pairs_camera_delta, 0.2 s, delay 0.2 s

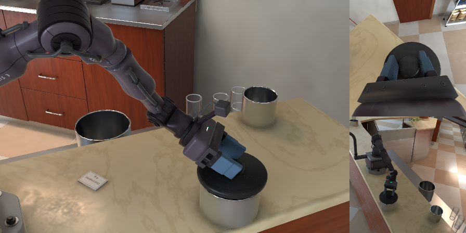R 123 91 809, 83 55 9, -26 52 -81, 51. Camera 640, 0 -85 -53

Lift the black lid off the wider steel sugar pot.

position x=-36 y=-28 z=-6 rotation rx=+0.0 ry=-0.7 rz=-0.4 grip=-12
